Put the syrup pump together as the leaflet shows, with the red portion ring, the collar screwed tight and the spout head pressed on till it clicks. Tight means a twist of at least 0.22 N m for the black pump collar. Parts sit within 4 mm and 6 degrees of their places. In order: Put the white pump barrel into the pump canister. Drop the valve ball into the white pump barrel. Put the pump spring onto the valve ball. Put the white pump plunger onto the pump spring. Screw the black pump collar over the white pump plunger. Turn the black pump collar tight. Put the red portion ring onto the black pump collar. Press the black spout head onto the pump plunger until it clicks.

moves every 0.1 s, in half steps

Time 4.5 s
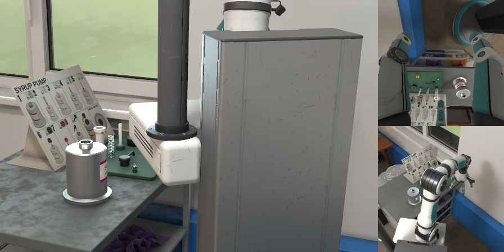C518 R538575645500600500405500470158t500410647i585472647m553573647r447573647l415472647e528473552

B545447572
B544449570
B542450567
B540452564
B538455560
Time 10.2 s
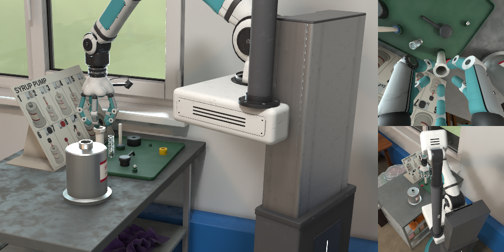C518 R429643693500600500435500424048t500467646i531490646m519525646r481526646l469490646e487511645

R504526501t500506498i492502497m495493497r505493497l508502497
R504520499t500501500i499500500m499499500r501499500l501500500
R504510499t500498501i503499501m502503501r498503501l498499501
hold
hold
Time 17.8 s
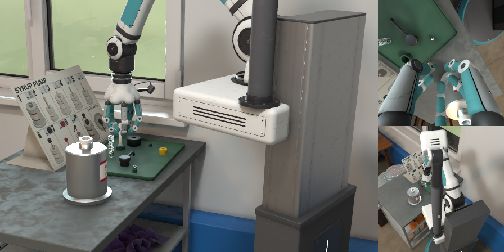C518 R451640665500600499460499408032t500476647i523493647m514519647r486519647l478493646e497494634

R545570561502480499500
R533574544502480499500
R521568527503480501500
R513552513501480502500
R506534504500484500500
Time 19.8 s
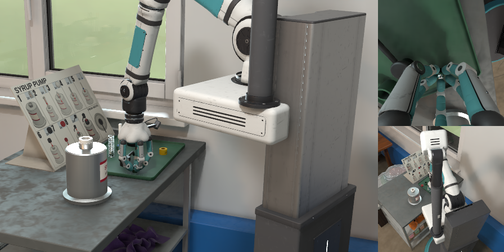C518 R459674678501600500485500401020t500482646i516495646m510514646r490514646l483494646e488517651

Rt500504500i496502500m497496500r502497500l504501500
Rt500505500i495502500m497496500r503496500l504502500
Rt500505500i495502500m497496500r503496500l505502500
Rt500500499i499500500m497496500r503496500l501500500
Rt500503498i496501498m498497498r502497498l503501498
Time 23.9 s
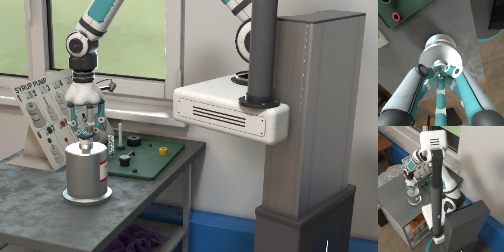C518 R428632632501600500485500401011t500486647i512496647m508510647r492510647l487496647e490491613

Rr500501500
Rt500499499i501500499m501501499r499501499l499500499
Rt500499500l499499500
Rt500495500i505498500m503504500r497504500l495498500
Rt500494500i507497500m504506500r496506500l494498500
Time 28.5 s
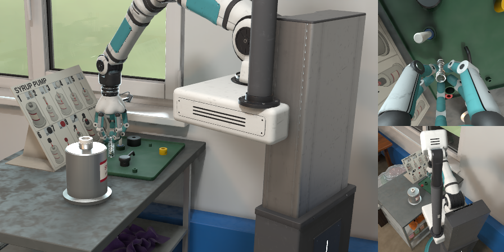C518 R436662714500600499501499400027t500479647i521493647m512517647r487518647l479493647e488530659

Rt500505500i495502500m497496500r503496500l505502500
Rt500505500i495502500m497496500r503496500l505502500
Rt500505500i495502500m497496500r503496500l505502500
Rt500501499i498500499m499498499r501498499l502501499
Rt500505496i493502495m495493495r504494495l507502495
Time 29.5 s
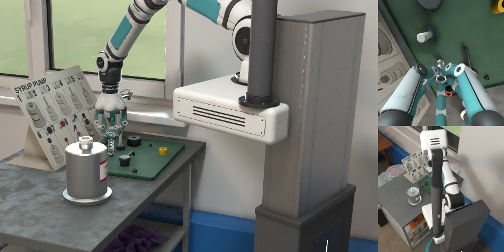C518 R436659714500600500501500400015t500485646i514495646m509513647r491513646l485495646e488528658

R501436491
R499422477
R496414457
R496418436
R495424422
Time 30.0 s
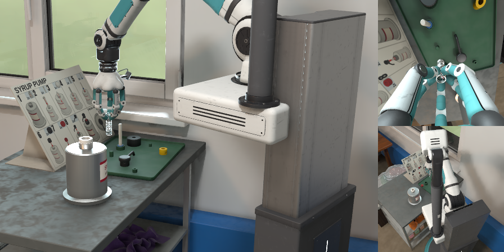C518 R435641707500600500501500400015t500485646i514495646m509513647r491513646l485495646e492511650

R492432412
R491440408i487506492
R491448404
R493452401
R492456399
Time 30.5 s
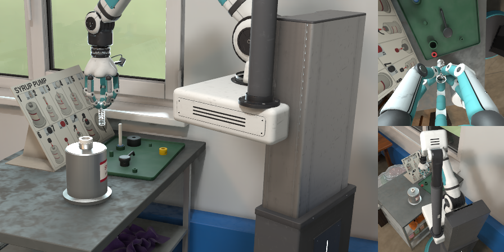C518 R433624682500600500501500400015t500486646i514495646m509513647r491513646l485495646e496494633

R491458398
R491462396
R491468396
R491472396
R491478398
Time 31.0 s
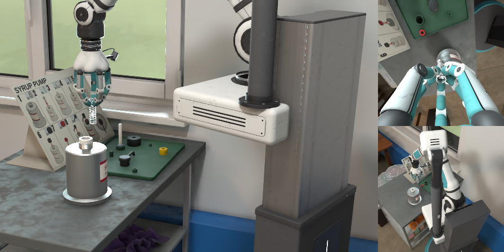C518 R430614651500600500501500400015t500486646i514495646m509513647r491513646l485495646e501485618

R494486405
R494496420m492486491r508487492l513506492
R496506444
R500512468
R502508487
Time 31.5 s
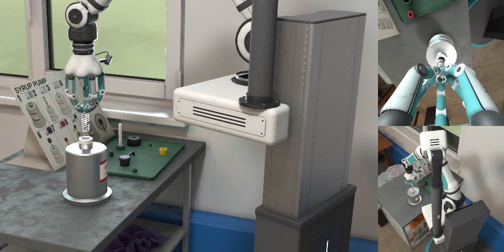C518 R428614633500600500501500400015t500486646i514495646m509513647r491513646l485495646e501483611

hold
hold
hold
R503510501
R505520503
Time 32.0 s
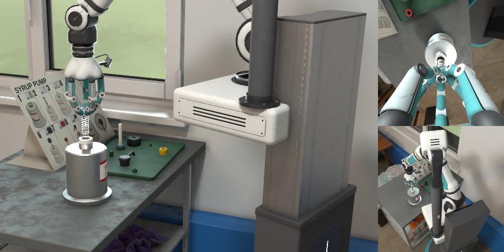C518 R428616632500600500501500400015t500486646i514495646m509513647r491513646l485495646e500483611

R505520503
R504516501
R504514499
R502514499
R503518501
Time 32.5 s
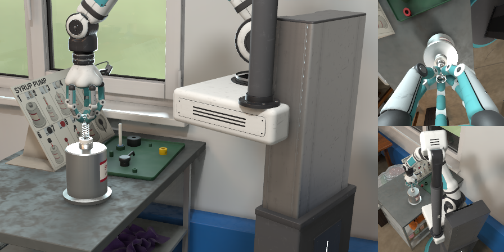C518 R429621632500600500501500400015t500486646i514495646m509513647r491513646l485495646e497485612

R503526501t500511494i488506493m491486490
R503532501
R502532499
R502530499
R503524501
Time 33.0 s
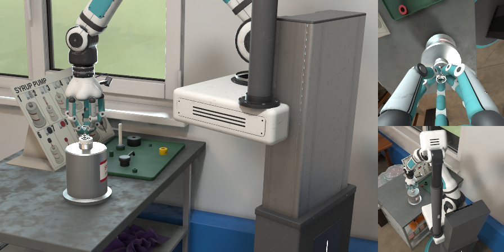C518 R428630632500600499501499400015t500486646i514495646m509513646r491513646l485495646e492489613

R503520501
R503514501
R502508499
hold
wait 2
Rt500506497i494503496m496492495r504493496l507503496
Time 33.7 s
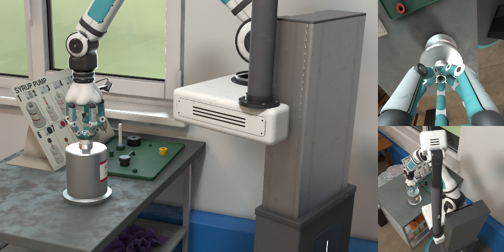C518 R428633632500600500501500400016t500485647i515495646m509513647r490513646l485495646e490491614

Rt500499500i499500500m500499500r500499500l501500500
Ri501500500m500501500r500501500l499500500
Rr500501500
Rt500500499i501500499m500500499r500501499l499500499
Rt500499499m501500499r499501499
Rt500495500i505499500m503504500r497503500l495498500
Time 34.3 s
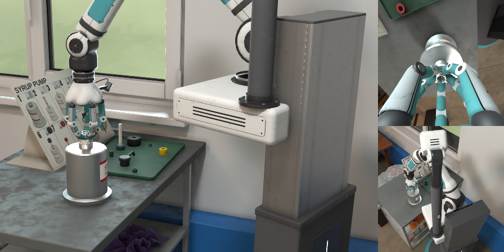C518 R428633632500600500501500400020t500483646i517495646m510515646r489516646l483494646e490491614

Rt500493500i505498500m504505500r496504500l495498500
Rt500495500m503504500r497503500
Rt500498500m501501500r499501500
R504492505
R506480513
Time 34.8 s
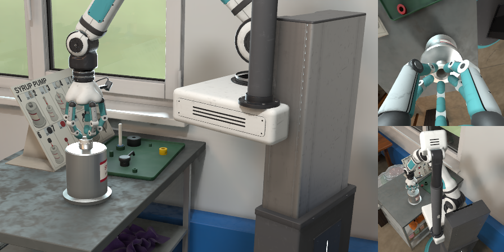C518 R428632633500600500501500400030t500477646i521493646m513519646r486519646l478493646e490491614

R508474531
R513478557
R515484584
R516490600
R516494606
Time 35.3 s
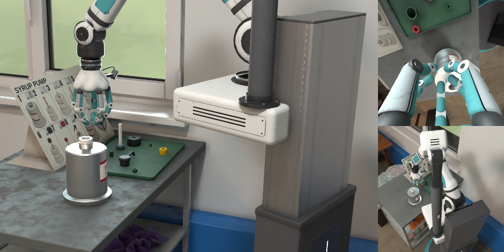C518 R431627653500600499501499400030t500477646i521493646m513518646r486519646l478493646e494490621

R521498607
R521502607
R519504608
R518506606
R518508606
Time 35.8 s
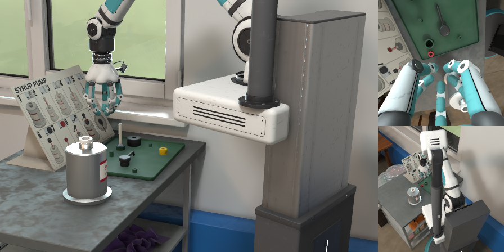C518 R435629679500600499501499400030t500477646i521493646m513518646r486518646l478493646e494496635

R519510608
R519514608
R518516606
R518518604
R518522604
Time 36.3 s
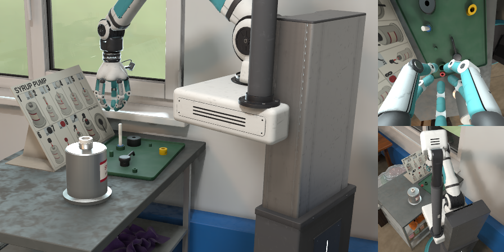C518 R439633712500600499501499400030t500477646i521493646m513518646r486518646l478493646e495508650

R517528602
R516534594
R515538577
R511536553
R506530530
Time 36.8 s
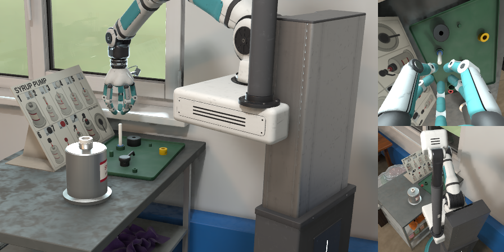C518 R442643732500600499501499400030t500477646i521493646m513518646r486518646l478493646e495526663

R504520511
R503508501
R502500499
hold
hold
R501510497t500503500i498501500m498497500r502498500l502501500
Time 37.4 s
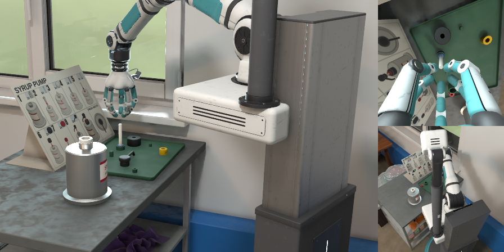C518 R442646733500600499501499400029t500477646i521493646m513518646r486518646l478493646e495529664

R501524497t500504500i497501500r502497500l504501500
R499536498t500501500i499501500m499499500r501499500l502501500
R499540498t500503499i495502498m497496498r503496498l505502498
R501538497t500501500i500500501m499499500r500499500l501500500
R502532499t500502499i498500499m499498499r501498499l502501499
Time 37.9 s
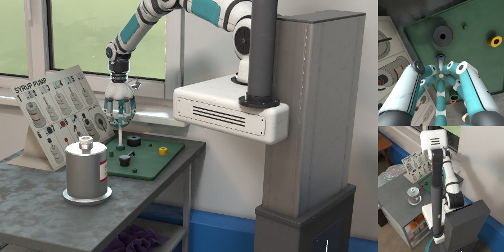C518 R442656733500600499501499400021t500481646i518494646m511515646r489515646l482494646e493536666

R502528499t500505498i493502497m496494497r504494497l507502497
R503524497t500500501i500500501m501501501r500501501l499500501
R502512499t500500501i499500500m499499500r501500500l501500500
R502502499t500497501i504499502m502503502r498503502l497499502
hold
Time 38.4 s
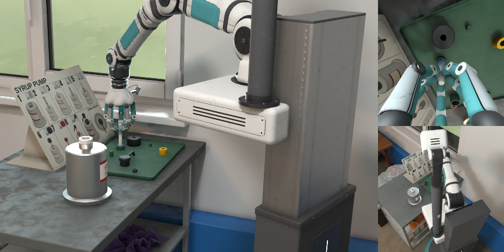C518 R442660733500600499501499400019t500482646i517494646m510514646r490514646l483495646e493539666

Rt500501500i500500501m500500501r499501501l499500501
Rt500504501i496501501m498497501r502497501l503501501
Rt500504500m497496500l504501500
Rt500505500i495502500m497495500r503496500l505502500
Rt500505500i494502500m496495500r504495500l505502500
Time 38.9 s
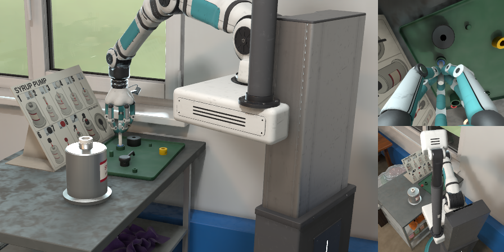C518 R442660733500600499501499400011t500487647i513496647m508511647r492512647l487496647e493539666

Rt500505500i494502499m496495499r503495499l505502500
Rt500500499i493502499m499499499r504495500l501500500
Rt500505497i493502496m496493495r504495496l506502496
Rt500509495i488504492m492489492r507490492l512504492
Rt500513493i484506488m489485489r510487488l516505489
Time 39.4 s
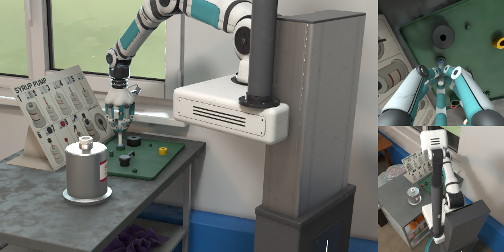C518 R442660733500600499501499400007t500488647i510496647m507509647r493510647l488496647e493539666

R502494499m490486490r510487490
R502480499t500511494i485505490r509487490
R501464497l515504491
R501444491
R498428482
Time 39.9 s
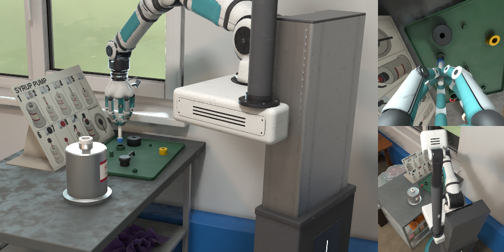C518 R442651732500600500501500400006t500489646i510496647m506509647r493509647l489496646e493534665

R496418461
R494418437
R490422419
R489432409
R487440403
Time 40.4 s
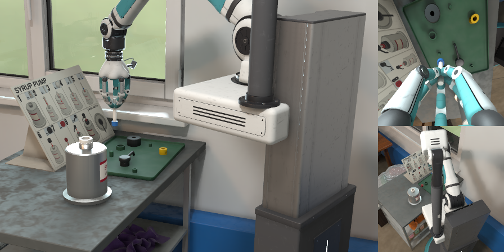C518 R439631713500600500501500400006t500489646i510496647m506509647r493509647l489496646e495511653

R486446401
R487452399
R487456397
R486458395
R486462393
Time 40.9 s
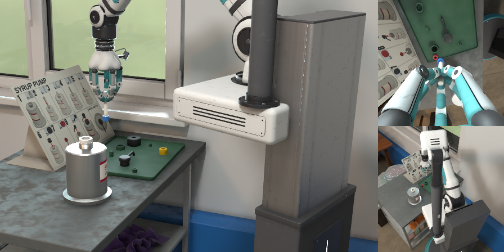C518 R435619685500600500501500400006t500489646i510496647m506509647r493509646l489496646e498494636

R487466392
R487468392
R487470392
R486474393
R487478392
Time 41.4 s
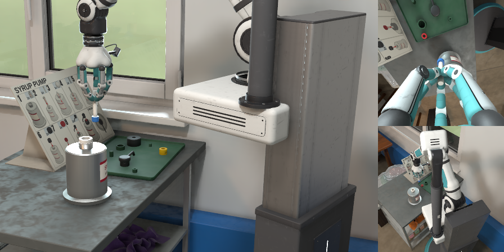C518 R431612655500600500501500400006t500489646i510496647m506509647r493509646l489496646e502485620

R487482392
R489490403
R491498417
R494506443
R498512467
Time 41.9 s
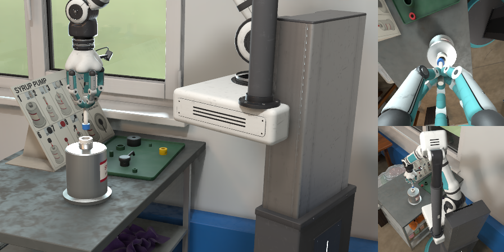C518 R429611634500600500501500400006t500489647i510496647m506509647r493509646l489496646e503482611

R499508485
R503502495
hold
hold
R503508503
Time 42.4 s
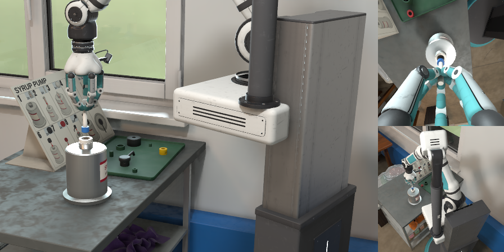C518 R428612632500600500501500400006t500489647i510496647m506509647r493509646l489496646e502482610

R506520504
R505522503
R503516501
R503512501
R504514499
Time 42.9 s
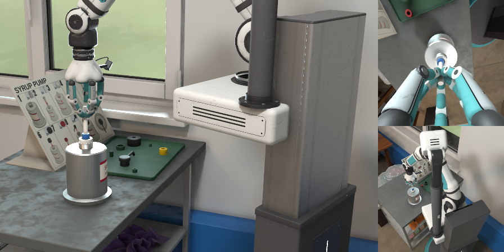C518 R429617633500600500501500400006t500489647i510496647m506509647r493509646l489496646e499484611

R504522499
R501530497
R501530497
R504528499
R504522501
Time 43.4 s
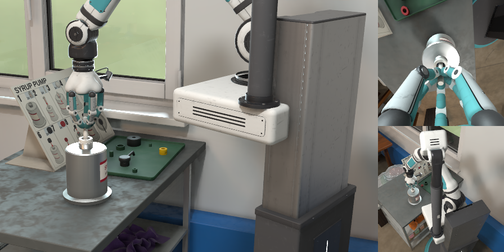C518 R429626632500600500501499400006t500489647i510496647m506509647r493509646l489496646e495487612

R504516501
R502506499
R502500499
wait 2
Rt500506497i492503496m495493496r504493496l508502496
Rt500501500i499500500m500499500r500499500l501500500
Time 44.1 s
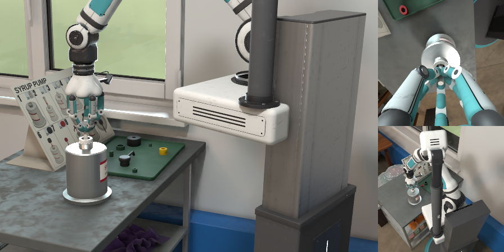C518 R429627632500600500501500400007t500488647i511496647m507509647r493510647l488496647e493488613

Rt500499500i501500500m500501500r500501500l499500500
Rm500500499r500500499
Rt500499499i500500499m500500499r500500499l500500499
Ri501500499m501501499r499501499l499500499
Rt500495499i505498499m503504499r497504499l495498499
Rt500495500i506498499m504505499r497504500l494498500
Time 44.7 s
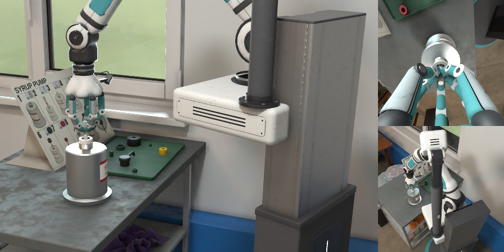C518 R429627632500600500501500400015t500484646i514495646m509512646r491513646l485495646e493488613

Rt500497500i504499500m503504500r498503500l496499500
Rm501502501l500500501
R503490501t500496500i504499500m502503500r498503500l498499500
R503476501t500493500i507498500m504505500r496506500l494498500
R504458507t500490500i509497500m506508500r494508500l491497500
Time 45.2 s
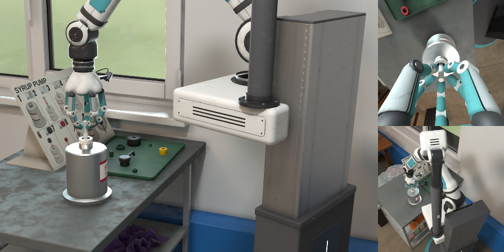C518 R428624632500600500501500400029t500477646i521493646m513518646r487518646l479493646e495487612

R509444520500498500500t500489500i511497500m507509500r493509500l489496500
R514450548t500489500i511496500m507509500r493509500l489496500
R520470580500496500500t500489500i511496500m507509500r493509500l489496500
R525492599500496500500t500490500i511496500m506509500r493509500l489496500
R526504605500496500500
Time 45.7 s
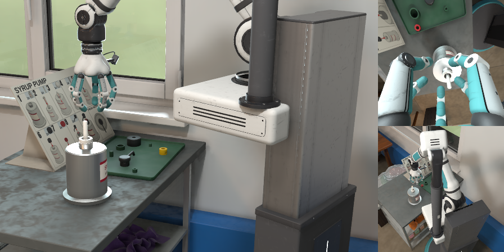C518 R433616651500600499504499400063t500460646i537488646m523531646r477532646l463488646e501484617

R526512605502496499500
R528516602502496499500
R527520601502496499500
R527522601502496499500
R527526601501496502500
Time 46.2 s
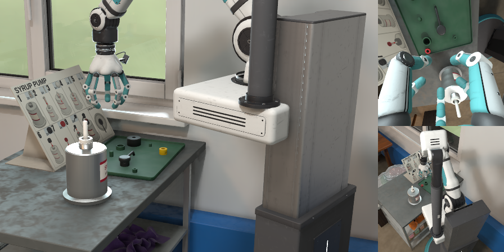C518 R439622679501600499508499400068t500458646i540487646m524534646r475534646l460487646e499491631

R525528601501496502500
R525530599502496499500
R524532597502496499500
R526536597503496501500
R526538597503496501500
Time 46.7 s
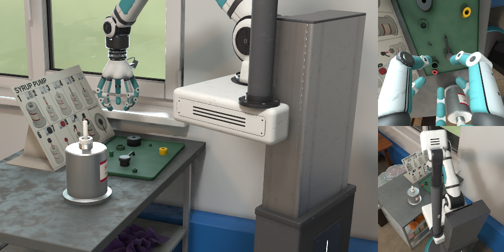C518 R444631706500600499512499401068t500458646i540487646m524534646r475534646l460487646e498502647

R525540595502496499500
R523544594500496500500
R522548592501496502500
R523552589503496501500
R524558585503496501500
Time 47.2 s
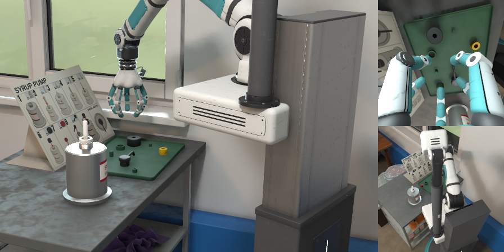C518 R450645732500600499516499401068t500458646i540487646m524534646r475534646l460487646e498521662

R520564580503496501500
R516568566502496499500
R512566549502496499500
R508556529503496501500
R505542515503496501500
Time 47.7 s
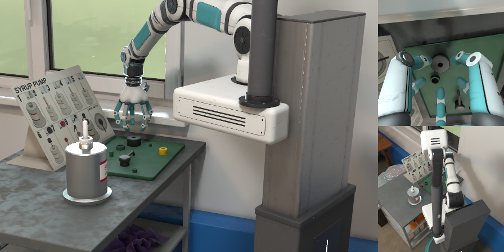C518 R453662746500600499519499402068t500458646i540487646m524534646r475534646l460487646e499545672

R504524505
R502508499
hold
hold
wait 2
R499498496
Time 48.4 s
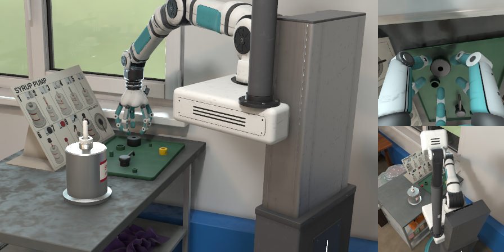C518 R453664747500600500520500402068t500458646i540487646m524534646r475534646l460487646e499548672

hold
hold
hold
R502508499t500502500i498501500m499498500r502498500l502501500
R502520499i497501500m498497500l503501500
